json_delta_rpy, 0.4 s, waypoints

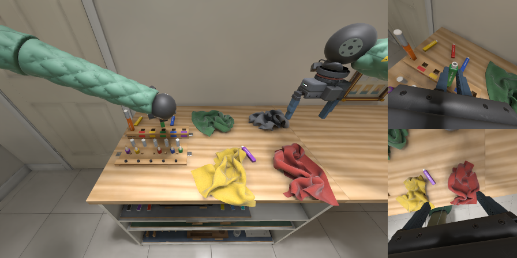R 536 -400 260, 0 0 -100, 0 -100 0, 110. L 717 138 157, 74 25 -62, 32 -95 0, 19. Base. Camera 146 -6 533, 77 -2 -64, -3 -100 0

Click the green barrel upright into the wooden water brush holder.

{"right": {"position": {"x": 0.2, "y": 0.4, "z": 0.0}, "rotation": {"roll": -0.1, "pitch": 0.0, "yaw": 0.0}}, "left": {"position": {"x": 11.6, "y": 6.5, "z": -16.6}, "rotation": {"roll": 3.8, "pitch": -10.9, "yaw": -17.8}, "grip": 0.00}}
